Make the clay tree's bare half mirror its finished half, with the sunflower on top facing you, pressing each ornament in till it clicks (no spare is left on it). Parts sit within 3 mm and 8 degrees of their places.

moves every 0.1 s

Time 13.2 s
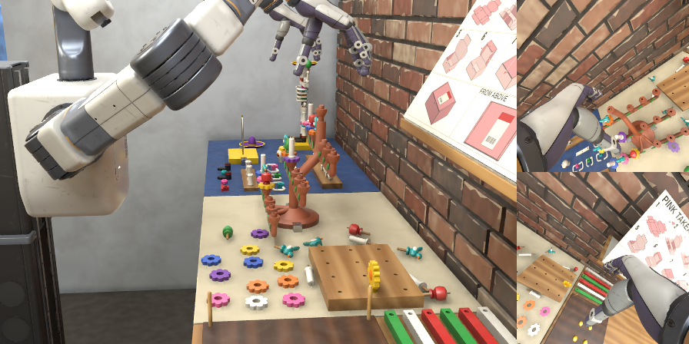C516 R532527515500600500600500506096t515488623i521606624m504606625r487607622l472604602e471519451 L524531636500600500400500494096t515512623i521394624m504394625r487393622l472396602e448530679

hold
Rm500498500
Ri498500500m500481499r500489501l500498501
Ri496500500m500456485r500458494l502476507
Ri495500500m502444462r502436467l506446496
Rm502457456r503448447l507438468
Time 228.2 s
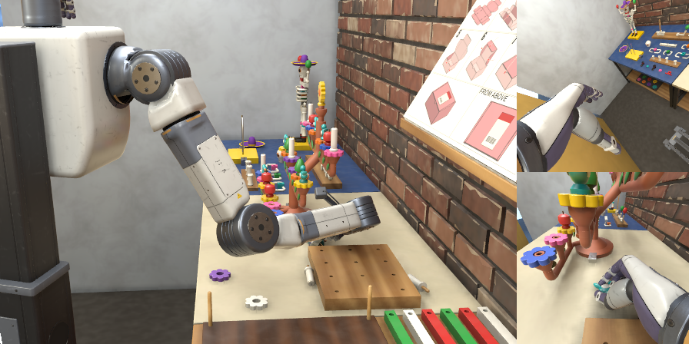C516 R535646597447580529527483595002t515534624i516559625m506544572r490540564l479539558e494604512 L359503674500600500473500404096t515512623i521394624m504394625r487393622l472396602e294503616

R502500504500525500500t501508498i501493498m500500497r500500497l501501497
R504500504500527500500t501506499i501495499m500500497
R504500504501528500500m500500497r500500497l500500498
R504500505501528500500m500500497r500501497l500500498e460513499
R503500505500529500500m500500497e460512501
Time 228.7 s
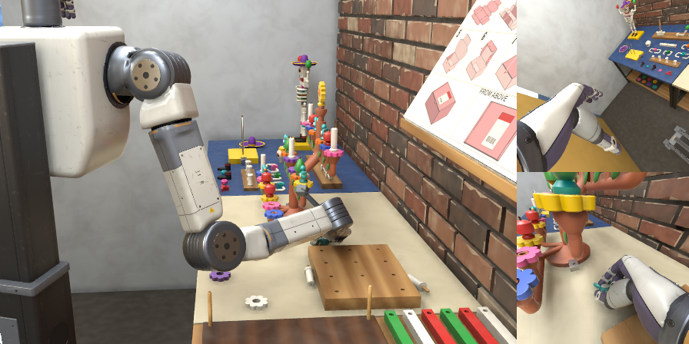C516 R538646600466579550567483572002t515534624i516559626m507544568r490541560l479540554e478610507 L359503673500600500473500404096t515512623i521394624m504394625r487393622l472396602e294502616

R503501505499529500500l500501499e467508499
R503501505500529500500t501508498i501492498m500500498r500501499l500501499e470506500
R504500506500528499500t501506498i501494498r500501499e468507509
R504500506500528499500e464508520
R504500506500526500500t501508498i501492498e464507527
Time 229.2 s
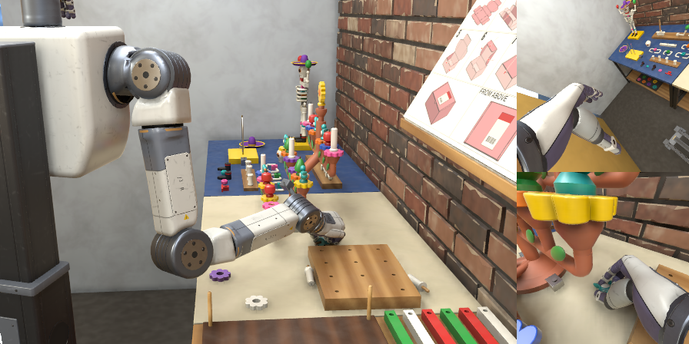C516 R541646603493580560592483534002t516534624i516559625m507544565r490542558l478541553e461614510 L359503673500600500473500404096t515512623i521394624m504394625r487393622l472396602e293502616

R503500505500520500500t501509497i501491497m500501499r500501499l500500499e471504525
R502500503500513500500t501510497i501490497m500501498r500501498l500501498e482502518
Rt501509498i501491497
R501500500500503500500t501505499i500495499e499500501
Rm500499501r500500501l501499501e503500496
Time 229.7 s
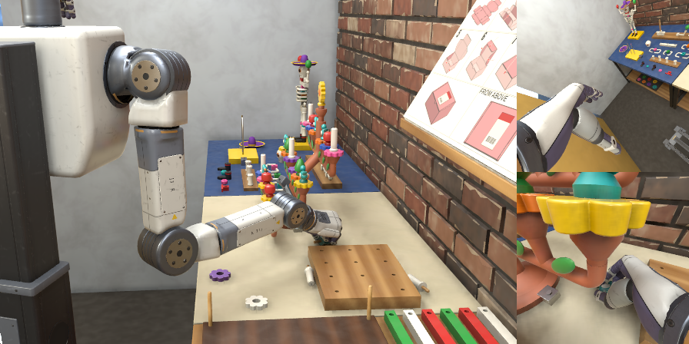C516 R542646604503580561597483518003t516534624i516559626m507545564r490543556l478542551e453615518 L359503673500600500473500404096t515512623i521394624m504394625r487393622l472396602e293502616

Ri500495498
Rm500499502r500499502l501499502
hold
hold
Rt501504499i501496499e505499494
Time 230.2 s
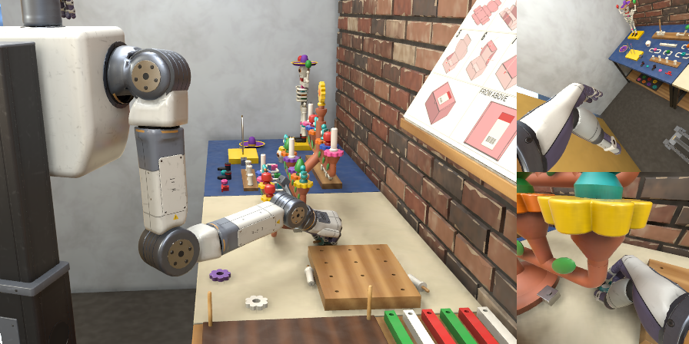C516 R542646604503580560597483518002t516534624i516559625m507544566r490542559l479541553e454615517 L359503674500600500473500404096t515512623i521394624m504394625r487393622l472396602e293502616

Rt500501500i500499500
Rt500499500i500501500e507499491
R500499499t500497500i500503500
R500496498t500495500i499505500e507499491
R500492497t499488500i499513500m500499503r500500502l500499502e508498488
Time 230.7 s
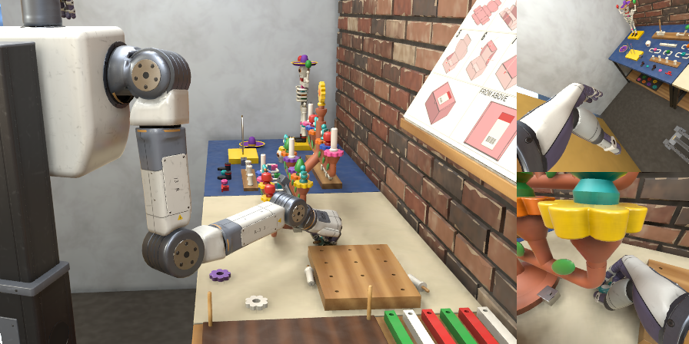C516 R542645604503580560597483518008t516530625i515563626m507544566r490542559l479541553e457615513 L359503674500600500473500404096t515512623i521394624m504394625r487393622l472396602e293502616

R501485495500498499500t499490500i499510500m500498504r500500503l500500503e515496480
R500480493502495498500m500498504r500500504l500500503e523492470
R501480493504490496500i500501500m499501505l500500503e536486458
R500485495506484493500m499501505e546478451
R501491498507479491500r500500502l500500502
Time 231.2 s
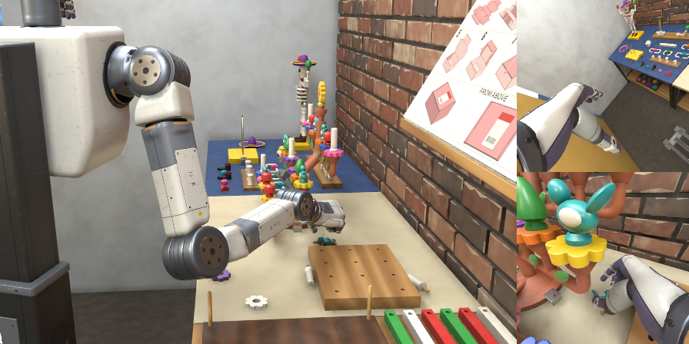C516 R542637601499576565591475532021t515522624i515572626m506543573r490542563l478540557e470610497 L359503673500600500473500404096t515512623i521394624m504394625r487393622l472396602e293502616

R501495499507475489500
R502498500507474487500m500501501l500500501
R502499500506474486500r500499501
R502500500504475486500
R502500500502475485500l501499501
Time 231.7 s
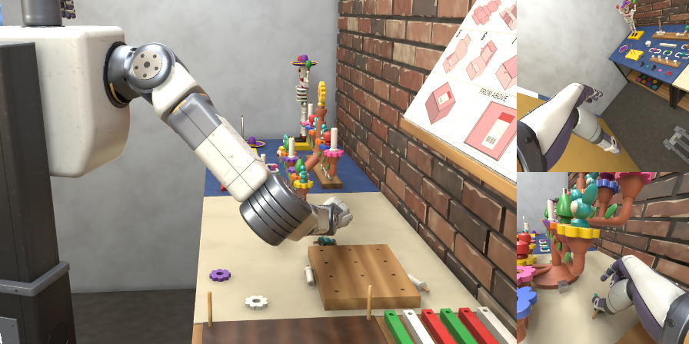C516 R542636602487572568563453562022t515521624i515572626m506544574r490541565l478540559e506583483 L359503673500600500473500404096t515512623i521394624m504394625r487393622l472396602e293502616

R502499500499475485500r500499501
R502498501497474485500
R501498502495474485500
R501498502493474486500
R501499502491475487500
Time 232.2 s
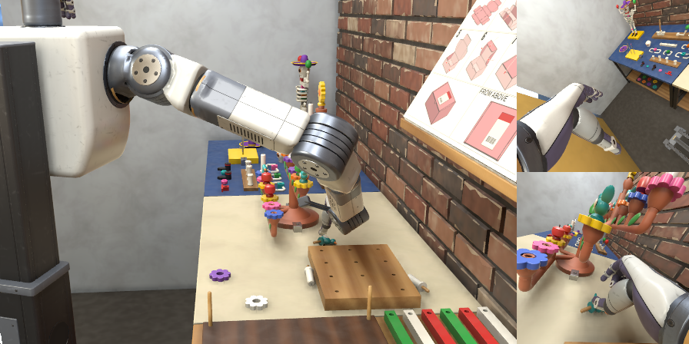C516 R542636602479581554518448584022t515521624i515572626m506544574r490540566l479539560e528559496 L359503673500600500473500404096t515512623i521394624m504394625r487393622l472396602e293502616

R501499501488476488500
R500500501487476489500
R501500502485476490500
R500501502484476492500
R500501503483476493500
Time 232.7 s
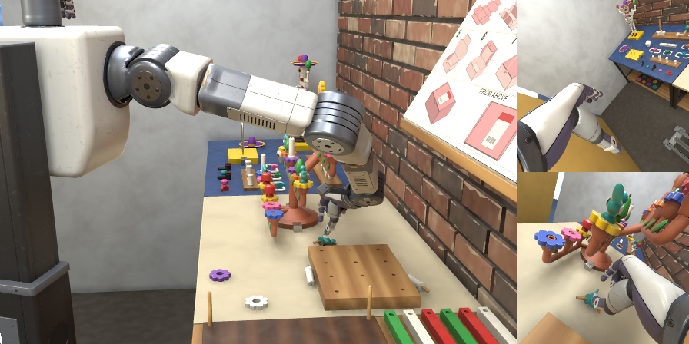C516 R542636602477594524474470592022t515521624i515572626m506544574r490540566l479539560e534551508 L359503673500600500473500404096t515512623i521394624m504394625r487393622l472396602e293502616

R499502503483476494500
R500502504482477495500
R500502503483478496500
R499501503485480497500
R499501503489485499500
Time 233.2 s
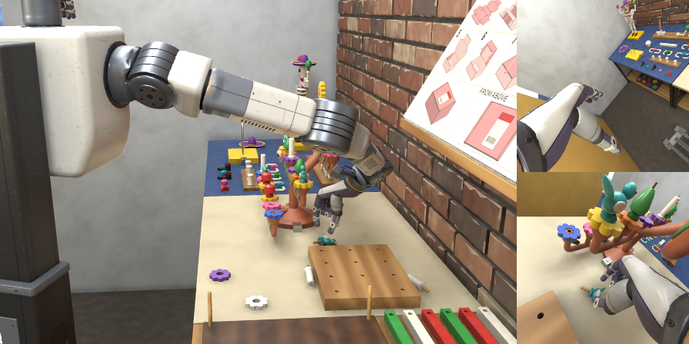C516 R542637602481598490441496581022t515521624i515572626m506544574r490540566l479539560e534556524 L359503674500600500473500404096t515512623i521394624m504394625r487393622l472396602e293502616

R499501502493491499500
R500501500496496500500
R499500500498498500500
hold
R500500500
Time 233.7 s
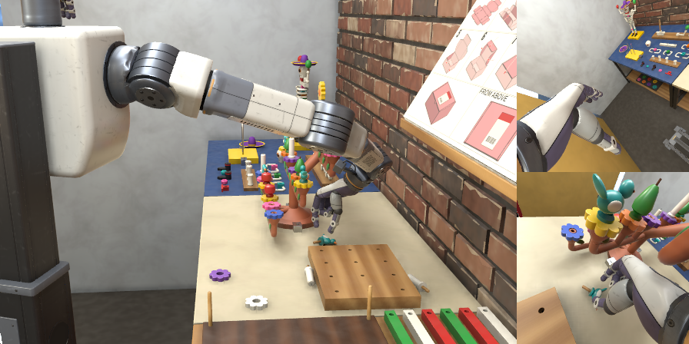C516 R542637602481597484436500577022t515521624i515572626m506544574r490540566l479539560e533557529 L359503673500600500473500404096t515512623i521394624m504394625r487393622l472396602e293502616

hold
hold
R500500500
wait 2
R500503500500501500500
R500506499500503500500
R499511498500505500500
R499514497500505499500
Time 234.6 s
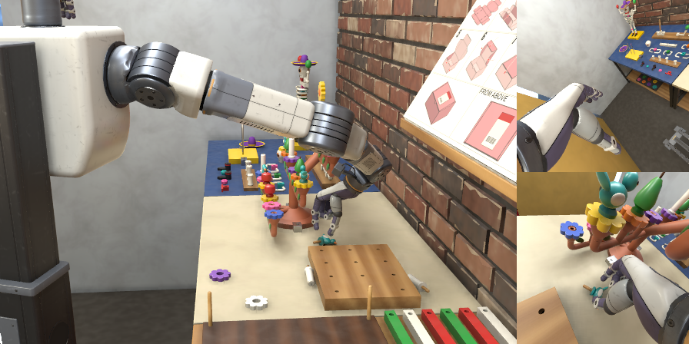C516 R542639601481597485439500579022t515521624i515572626m506544574r490540566l479539560e533558529 L359503674500600500473500404096t515512623i521394624m504394625r487393622l472396602e293502616

R499516497500504499500
R499514498500503500500
R499511499
R499507500
R499504500
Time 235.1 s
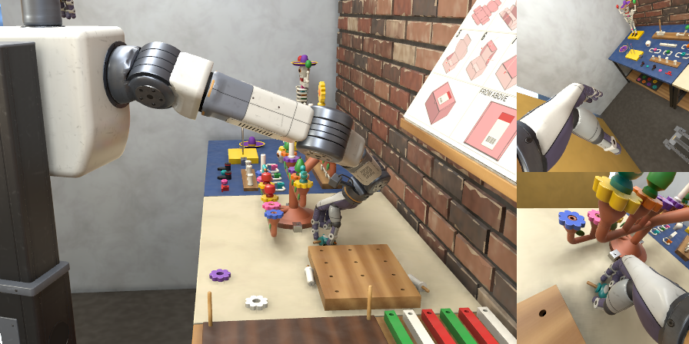C516 R542645601480597485443501582022t515521624i515572626m506544574r490540566l479539560e532560529 L359503674500600500473500404096t515512623i521394624m504394625r487393622l472396602e293502616

hold
hold
hold
Rt500505500i500494500
R500501500
Rt500505500i500494500
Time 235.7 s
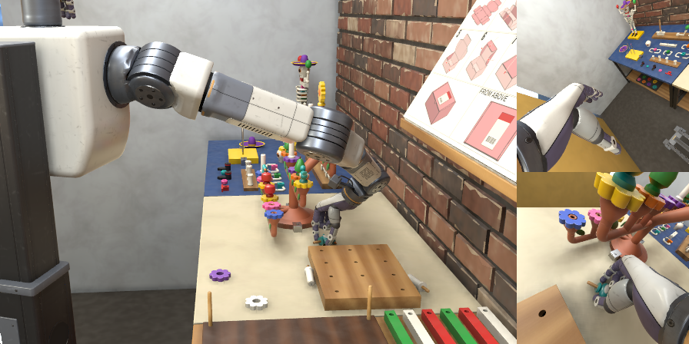C516 R541646601481597485443501582015t515525624i515568626m506544574r490540566l479539560e532561529 L359503673500600500473500404096t515512623i521394624m504394625r487393622l472396602e293502616

Rt500505500i500494500
Rt500504500i500494500
Rt500505500i500493500
Rt500505500i501493500
R500499500t501504499i501494498
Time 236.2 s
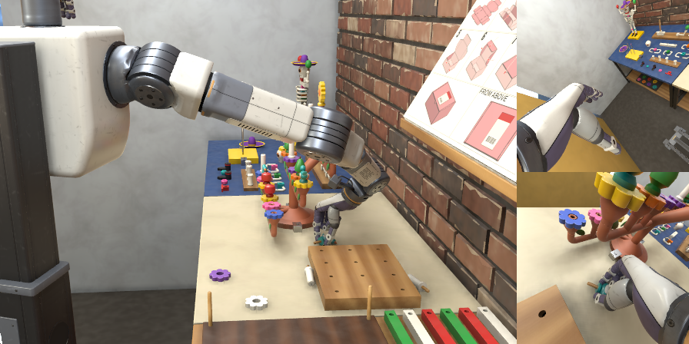C516 R541646601481597485443501582009t515529625i515562627m506544574r490540566l479539560e532561529 L359503673500600500473500404096t515512623i521394624m504394625r487393622l472396602e293502616

R501497500t501511497i502489496m500500497r500500498l500500498
R502494500501500500500t502517494i503483493r500500497
R504488501504500500500t501516495i502487495m500500497l501500497
R508484501508499500500t501510497i501493498m500500497r500500497
R514484499514498500500t501508498i501495498m500500497r500500497l501501497
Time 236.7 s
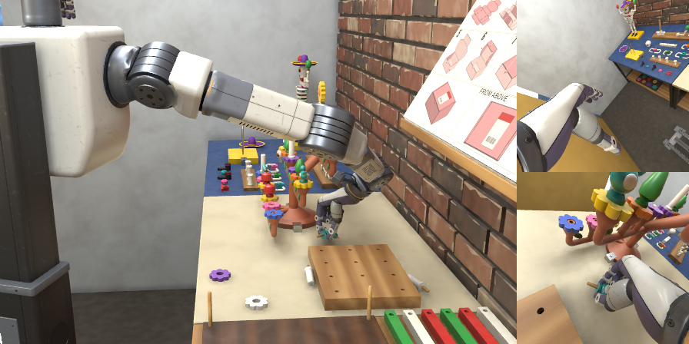C516 R543642601481598490442497582007t515530624i516560625m506544571r490540563l479539557e533559526 L359503674500600500473500404096t515512623i521394624m504394625r487393622l472396602e293502616

R518487497521497500500t501507498i501494498m500500497
R519491494526497501500t501508498i501492498m500500497r500500497l500500498
R518493492529497501500t501510497i501490497m500500497r500500497l500500498
R513493489530497500500t501508498i501492498m500500497l500500498
R509492487531497498500m500500497r499501498l500501498
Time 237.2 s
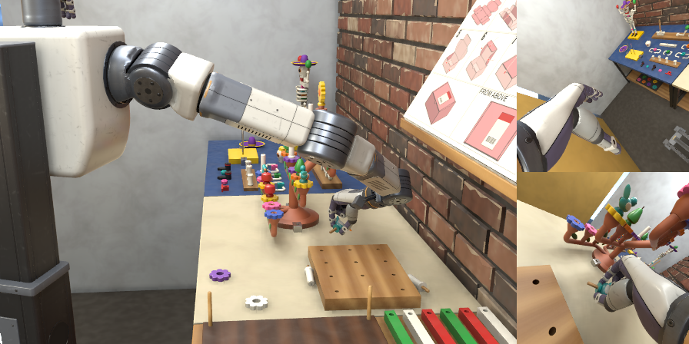C516 R551636599480592535438461568008t515530624i516561625m506544566r491540558l479540553e532561518 L359503674500600500473500404096t515512623i521394624m504394625r487393622l472396602e293502616

R504491485531498497500t501510497i501491497m500500497
R499490484531500496500t501508498i501492498l500501499
R494488482529504494500t501510497i501491497m500501498r500501499l500501499
R490486480528508493500t501512497i501489497
R485484479526512491500t502514496i502487496r500501499l500501499e498482461
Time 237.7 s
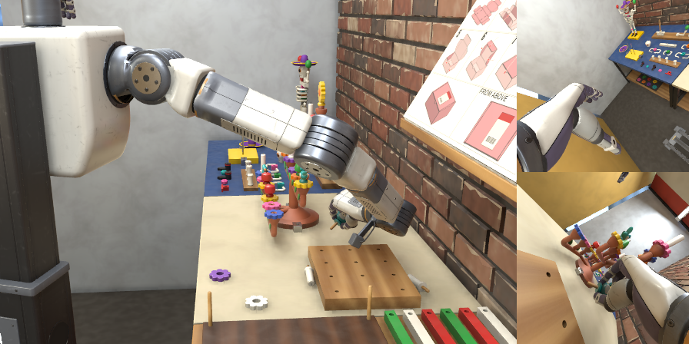C516 R550629592492565575436439546008t515530624i515561625m506545563r490541557l478541551e530561504 L359503674500600500473500404096t515512623i521394624m504394625r487393622l472396602e293502616

R479485478525515491500t502515495i502486495r500501499e498478465
R475485479523517490500t502517495i503484494e497479469
R472485480521518490500r500502499e491489467
R469484481516518488500e487492464
R466484482512519486500i502485495e483493461
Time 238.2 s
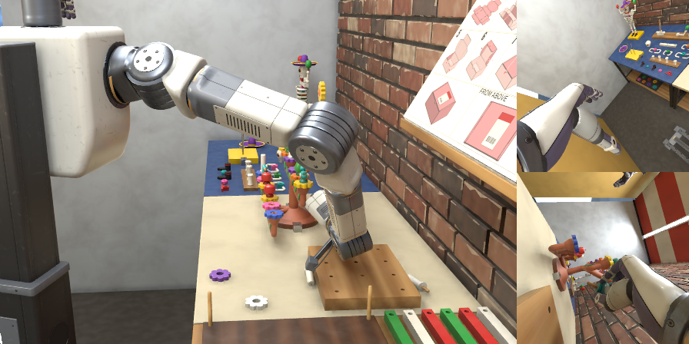C516 R538620583526535590437436543008t516530624i516560625m506545563r490543556l478542551e527553487 L359503674500600500473500404096t515512623i521394624m504394625r487393622l472396602e293503616

R463483484506520484500
R459483487502521483500
R458483492497520480500t501515495i502486495
R459485498493517478500t502517495i503485494
R464488505488511477500e454524466
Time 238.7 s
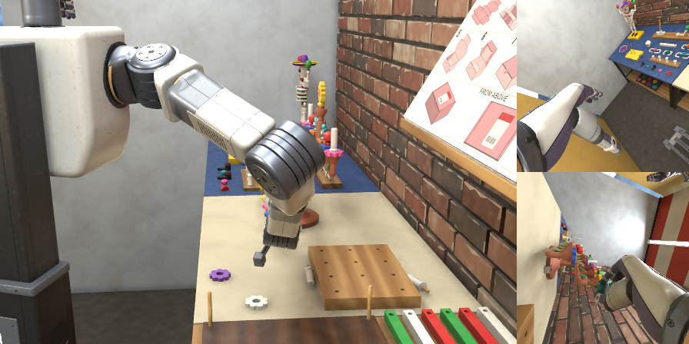C516 R520612579563523574437458566008t516530624i516560625m506545563r490543556l478542551e510557465 L359503673500600500473500404096t515512623i521394624m504394625r487393622l472396602e293502616

R468492510485507477500t501517495e453530475
R473496518484504479500
R477499524486502481500
R481501532489500485500
R484504544492499489500
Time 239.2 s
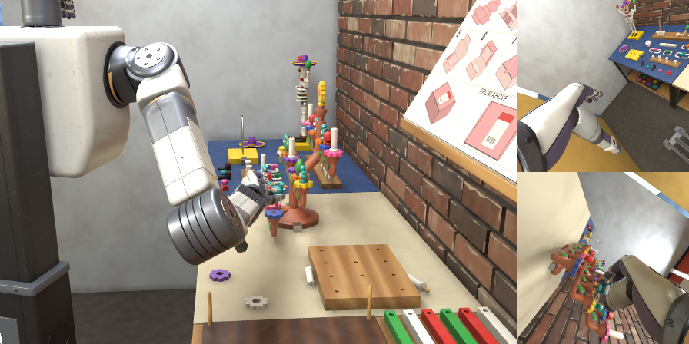C516 R509611590574517565434495575007t515530624i517560625m506545563r490543556l478542551e479581460 L359503673500600500473500404096t515512623i521394624m504394625r487393622l472396602e294502616

R488506554494499494500
R493508557
R498508549
R500505533
R501503518
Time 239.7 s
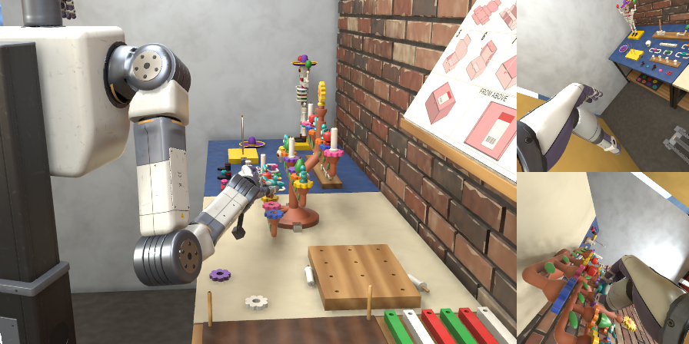C516 R507614612574517565434500575007t515530624i517560625m506545563r490543556l478542551e459607486 L359504674500600500473500404096t515512623i521394624m504394625r487393622l472396602e293502616

R501501507500500500500t502514496i501488496
R500500503t502509498i500493498
Rt502507498i500494498
Rt501507498r500500501
Rm500500501
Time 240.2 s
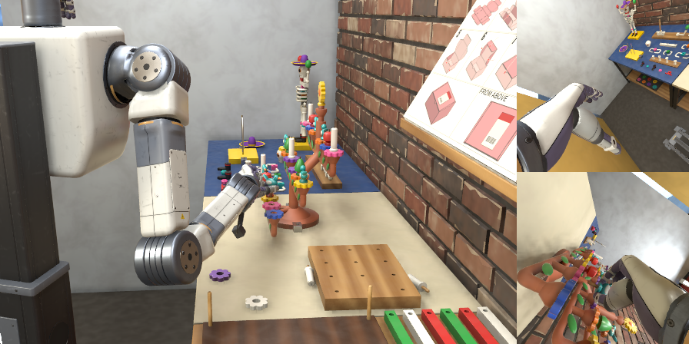C516 R508614613574517565434500575008t516530624i515561625m506545563r490543556l478542551e458608489 L359503674500600500473500404096t515512623i521394624m504394625r487393622l472396602e293502616

hold
hold
R500502500501500499500
R500505500502500499500
R500509500503500498500
R501511500504500498500
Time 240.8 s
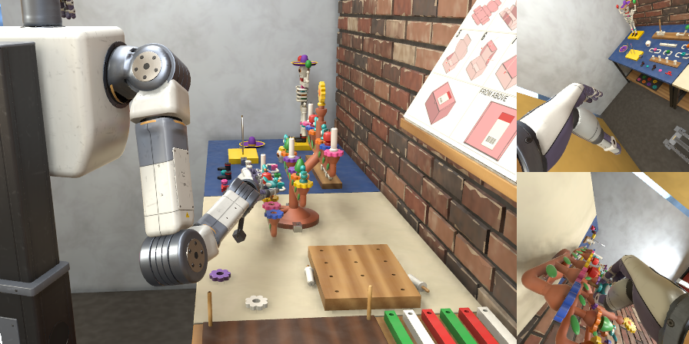C516 R508616613574514565434500575008t516530624i515561625m506545563r490543556l478542551e461607487 L359503674500600500473500404096t515512623i521394624m504394625r487393622l472396602e293502616

R501512500504500498500
R501513499
R500514499
R500515500
R500512500
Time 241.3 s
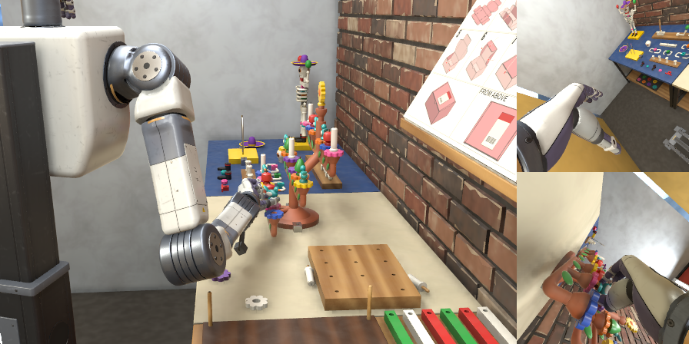C516 R508622613575511566434498575008t516530624i515561625m506545563r490543556l478542551e470604484 L359503674500600500473500404096t515512623i521394624m504394625r487393622l472396602e293502616

R500509500t499507498
R500505500
hold
hold
hold
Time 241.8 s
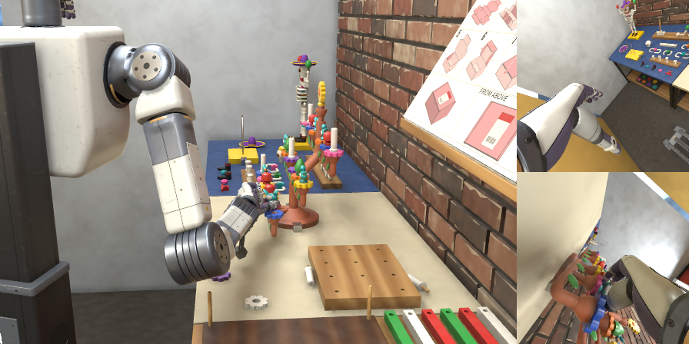C516 R508624613574511566434498575008t515530624i515561625m506545563r490543556l478542551e472604484 L359503674500600500473500404096t515512623i521394624m504394625r487393622l472396602e293502616

Rt500504499i501496499
Rt501500500i500500501
Rt500498500i500502500
R499499499t500496500i500504500
Rt500490500i500511499m500500502r500499502l500499501
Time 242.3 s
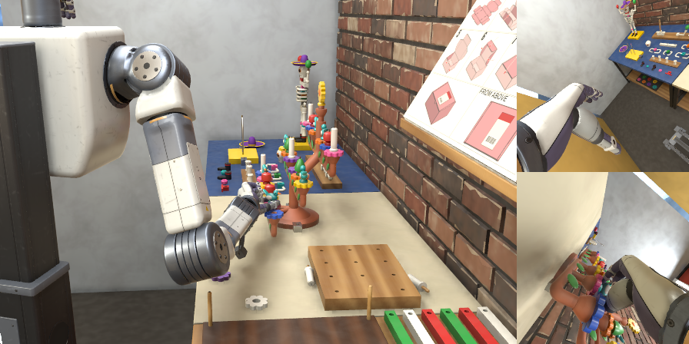C516 R508624613574511566434498575013t516527624i516564625m506545564r490543556l478542551e472604484 L359503673500600500473500404096t515512623i521394624m504394625r487393622l472396602e293502616

R497499497t499490500i499511500m500497504r500497504l500500503
R493499493t499494500m500499504r500499503l500499503
R487498488499499501500i500502500m500500506r500497504l501498506
R484495485496498505500m500500506r500498504
R484492483493496510500m500500506l500500503
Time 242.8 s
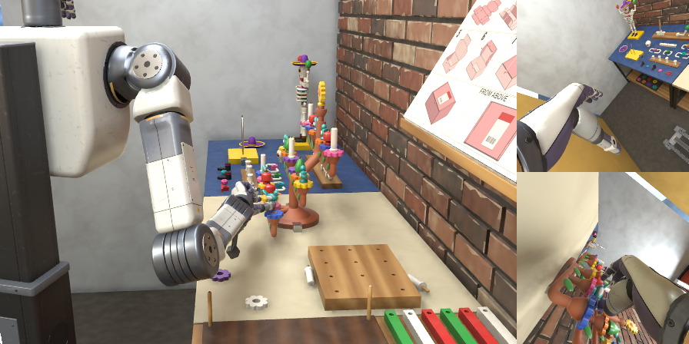C516 R503623608573517567433498574024t515519624i515573625m506544572r490539563l479539557e467603480 L359503673500600500473500404096t515512623i521394624m504394625r487393622l472396602e293502616

R489488486488495515500r500500502l500500502
R494485490485494519500r500500502e483505505
R498482495482496521500e498509515
R500481498480500521500r500500502e512512525
R502480502479506520500r500501501l500500501e514517539
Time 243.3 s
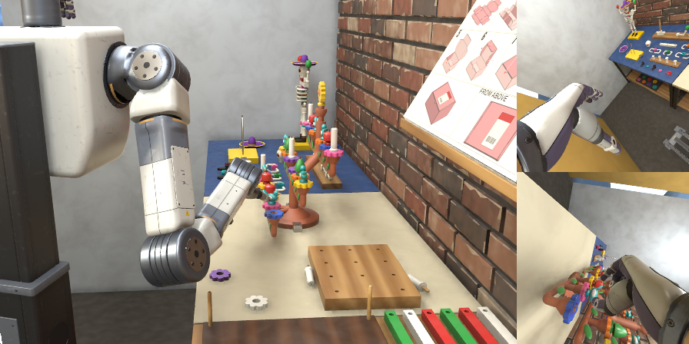C516 R499616605558555560430495571024t515519624i515573625m506544574r490539565l478540559e462605484 L359503673500600500473500404096t515512623i521394624m504394625r487393622l472396602e293502616

R503480505478511518500e522516547
R504480507479516515500e522515556
R505481508480519512500
R505484509483523510500
R505487510486526508500e511506559
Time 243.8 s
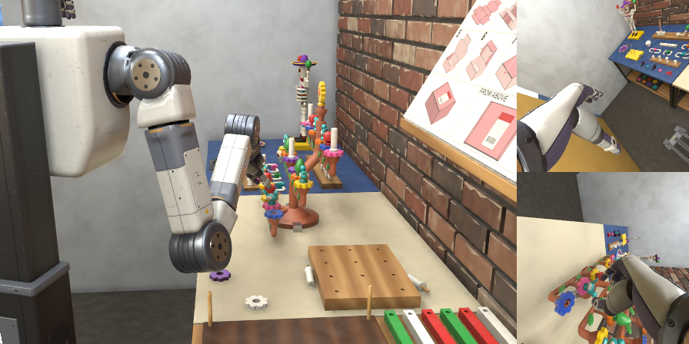C516 R502608607554581522455506589024t515520624i515573625m506544574r490540566l478540560e471613510 L359503674500600500473500404096t515512623i521394624m504394625r487393622l472396602e293502616

R505489510488528506500e513501553
R506490510489529504500e509498551
R506492510491530503500e509495546
R506494511494531502500e509493540
R506496510496531500500e504494534
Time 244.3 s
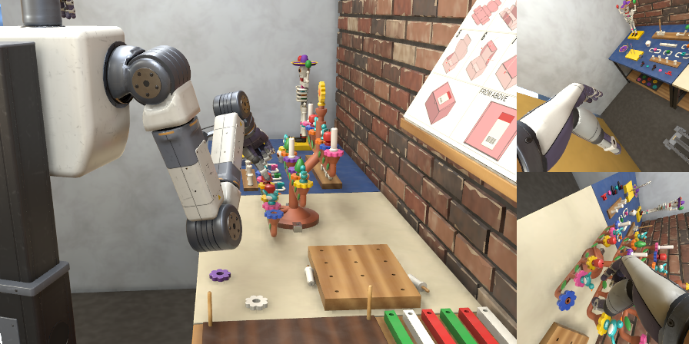C516 R505604610550585483502518598024t515520624i515573625m506544574r490540566l478540560e476612533 L359503674500600500473500404096t515512623i521394624m504394625r487393622l472396602e293502616

R506497509498531499500e503494530
R506498508500531499500e505493526
R507499508502531498500e502494524
R508501509502529498500
R507505510502527499500
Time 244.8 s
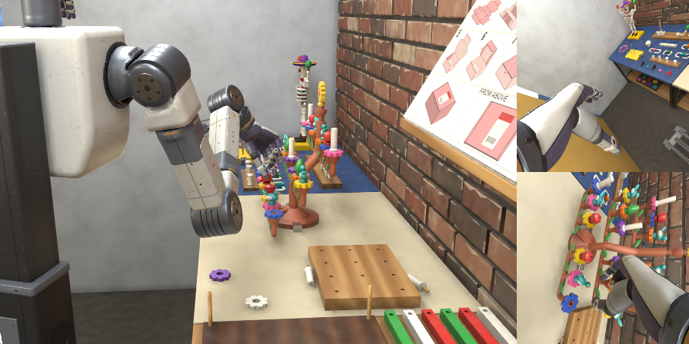C516 R507604613538585463547517587024t515520624i515573625m506544574r490540566l478540560e476609547 L359503673500600500473500404096t515512623i521394624m504394625r487393622l472396602e294503616

R505511511502521499500
R501517509501515499500
R498516505500508499500
R496512502
R497507500
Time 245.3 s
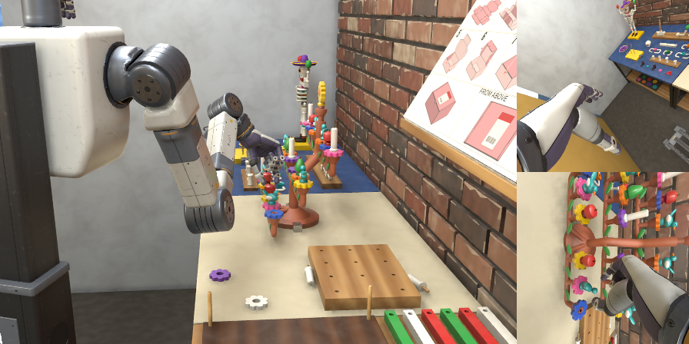C516 R507611616529585456566516574024t515520624i515573625m506544574r490540566l478540560e472608551 L359503673500600500473500404096t515512623i521394624m504394625r487393622l472396602e294502616

R499504500
hold
hold
hold
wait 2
R500502499501499500500t500504500i500497500
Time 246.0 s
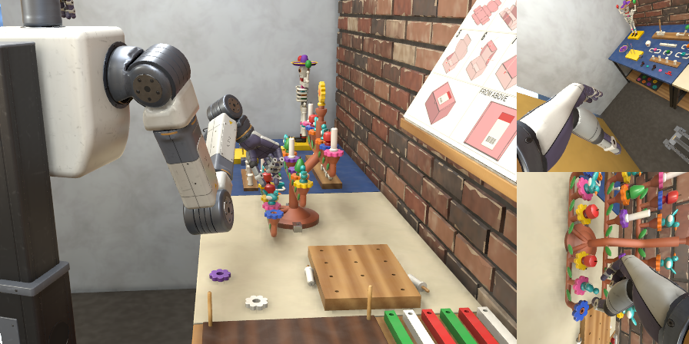C516 R507611616529585456566516574024t515520624i515573625m506544574r490540566l478540560e472609550 L359503673500600500473500404096t515512623i521394624m504394625r487393622l472396602e294503616

R500506499501497500500t501516497i501484497m500500498r500500498l501500498
R501511497501495501500t500506499i500495499m500499500r499500500l501500500
R501514496501494501500t502519495i502482495m500500498r500500498l500500498
R502515496501495501500t500494502i499506502m500500501r500500501l500499501
R501515497i499507502r500500501
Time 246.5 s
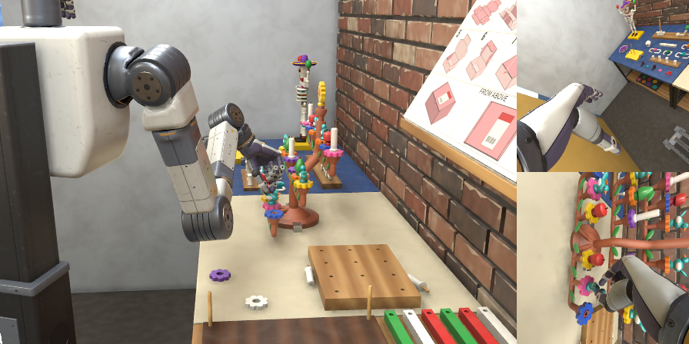C516 R508617615532586460559515579006t516532623i516562624m506543573r490540565l479539559e472611545 L359503673500600500473500404096t515512623i521394624m504394625r487393622l472396602e293503616

R501511498500498500500m500500502
R501507498
hold
hold
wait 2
R500501500t500506500i500495500
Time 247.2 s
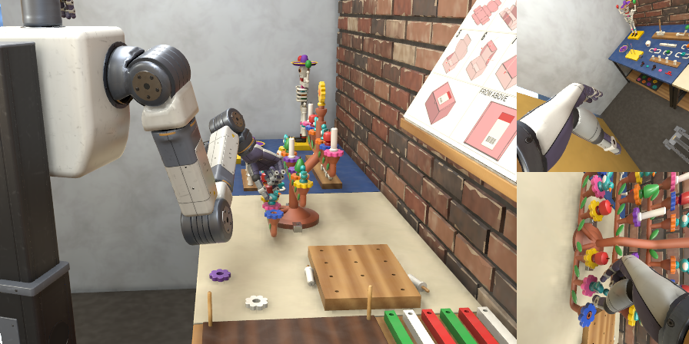C516 R508619614532586460559515580018t515524625i515570625m506543574r490540566l479539560e471611542 L359503673500600500473500404096t515512623i521394624m504394625r487393622l472396602e294503616

hold
Rt500506500i500495500
R500501500t500505500i500494500
Rt500504500i500495500
Rt500505500i501494500
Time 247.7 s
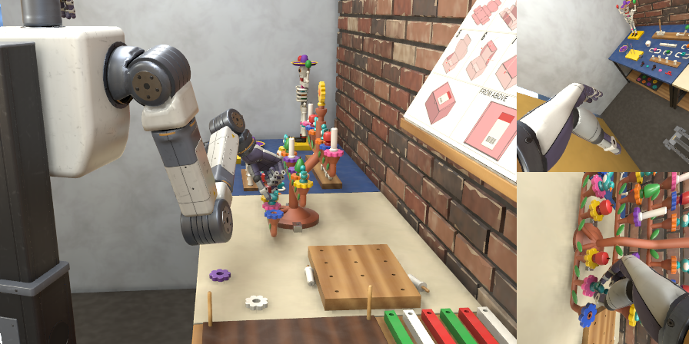C516 R508620614532586460559515580007t515531625i515563626m506543574r490540566l479539560e471611542 L359503673500600500473500404096t515512623i521394624m504394625r487393622l472396602e294503616

Rt500504499i501496499
R500500500t501510496i502490496m500500497r500501498l500501498
R500500500500496500500t502516494i503484494r500500497l501500497
R499500499500491500500t502517494i503483494m500500497e512499489
R498500498500481500500m500500497r500500497l501501497
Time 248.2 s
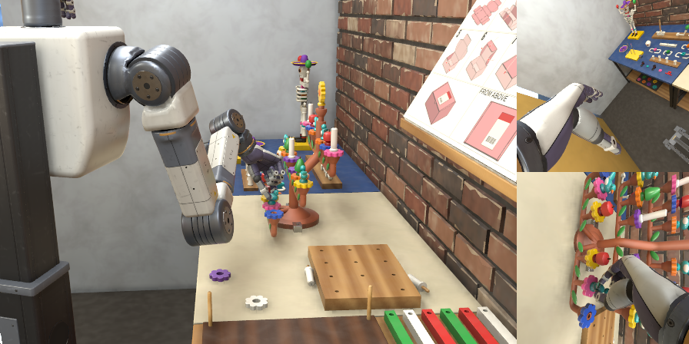C516 R508620615534586461556515581005t515532624i516561625m506544572r490540564l479539557e473611540 L359503674500600500473500404096t515512623i521394624m504394625r487393622l472396602e294502616

R498500498500473500500m500500497r500500497l501500497
R498500497500466500500m500500497
R498499497500463501500i501484494m500500497r500500497l500500498
R499500496500461501500
R500500496500461501500m500500497r500501497l500501498
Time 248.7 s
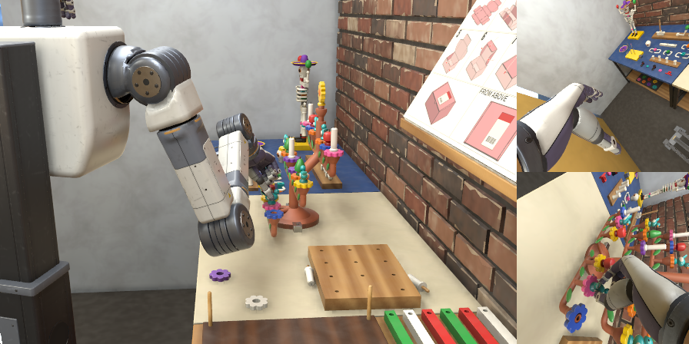C516 R508620614549586485503515599005t515532624i515561625m507544567r490540559l479540554e484609525 L359503674500600500473500404096t515512623i521394624m504394625r487393622l472396602e293502616

R500500496500461500500
R500499496500460500500m500500497l500501498
R501500496500460501500
R502500496500461501500m500501498r499501499l500501499
R503500497500461501500
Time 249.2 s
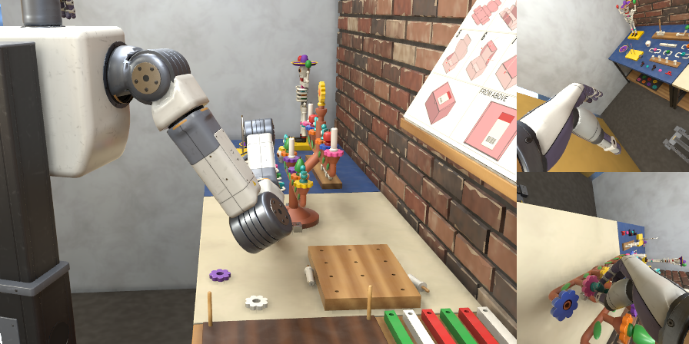C516 R508620614549586516446516583005t515532624i515561625m507544564r490541557l479541551e502599510 L359503674500600500473500404096t515512623i521394624m504394625r487393622l472396602e293502616

R503500497500461501500e532472490
R503500497500461501500t503516495r500502499
R503501498500462501500
R503500499500463501500
R503500499500466501500e513488514
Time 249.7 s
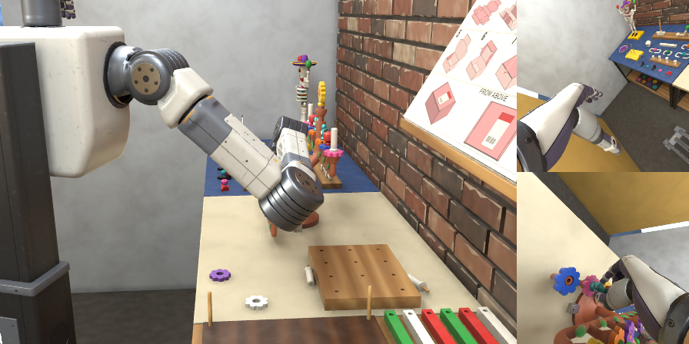C516 R508620613527586544405515528006t516532624i515561625m507545563r490543556l478541551e516586509 L359503673500600500473500404096t515512623i521394624m504394625r487393622l472396602e293502616

R502499499500475500500
R501500500500484500500
R501500500500492500500
R500500500
hold
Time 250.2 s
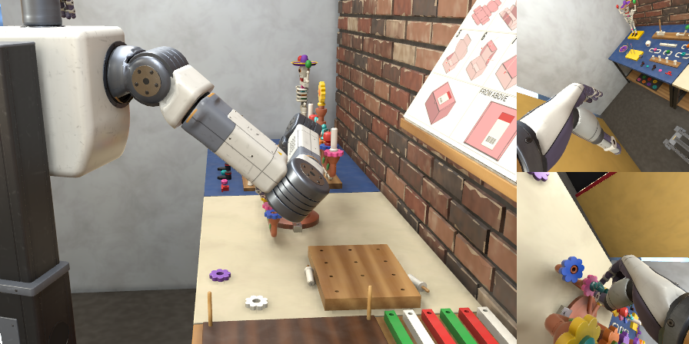C516 R508619613514586550401515502006t516532624i515561625m507545563r490543556l478541551e518584513 L359503674500600500473500404096t515512623i521394624m504394625r487393622l472396602e293502616

hold
hold
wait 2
Rt503526489i505475489
R500501500t504537481i507465481
R500503500500502500500t505538481
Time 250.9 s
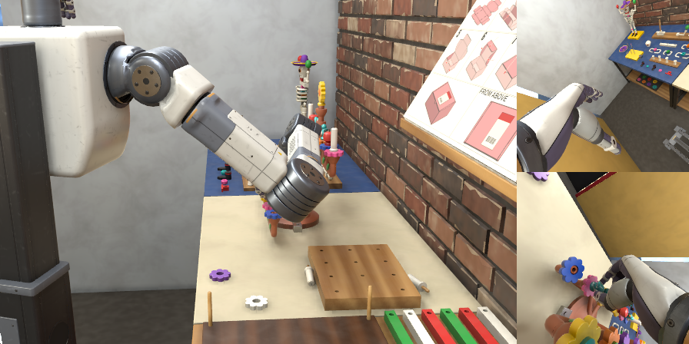C516 R508620614515586550401515503004t516533624i516561625m507545563r490543556l478541551e518584513 L359503673500600500473500404096t515512623i521394624m504394625r487393622l472396602e293502616

R500505500500505500500i508464480
R499508499500507500500
R499511500500508499500
R499512500500507499500
R500513500499506500500
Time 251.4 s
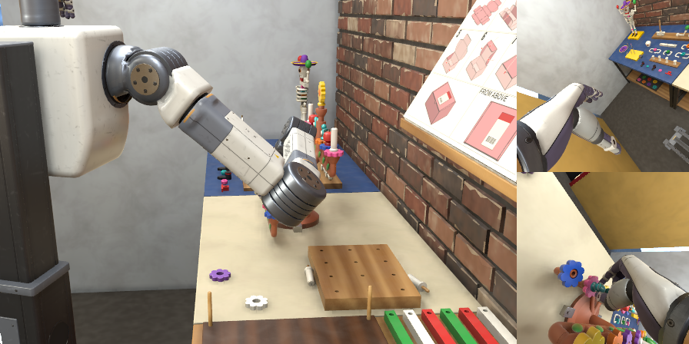C516 R508621613521585549402516514005t513533624i516560625m507545563r490543556l478541551e516586511 L359503673500600500473500404096t515512623i521394624m504394625r487393622l472396602e293502616

R500512500
R500511500499501500500
hold
hold
R501507500498497500500
